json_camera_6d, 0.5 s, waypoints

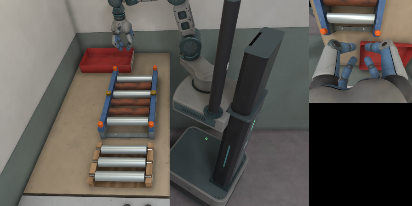R -164 -314 1331, 7 71 71, -69 -48 54, 38, tips 0 -28 157, 28 0 157, 0 28 157, -28 0 157. Base. Camera 933, -5 -70 -71
{"arm": {"position": [-0.164, -0.314, 1.331], "rotation": [-0.718, 0.526, -0.457, -0.693, -0.476, 0.541], "gripper": 0.038, "thumb": [0.000, -0.028, 0.157], "index": [0.028, 0.000, 0.157], "middle": [0.000, 0.028, 0.157], "ring": [-0.028, 0.000, 0.157]}, "base": [0.000, 0.000, 0.000]}

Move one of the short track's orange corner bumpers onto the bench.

{"arm": {"position": [-0.229, -0.241, 1.367], "rotation": [-0.738, 0.504, -0.448, -0.672, -0.496, 0.549], "gripper": 0.038, "thumb": [0.000, -0.029, 0.158], "index": [0.028, 0.000, 0.157], "middle": [0.000, 0.029, 0.157], "ring": [-0.029, 0.000, 0.157]}, "base": [0.000, 0.000, 0.000]}
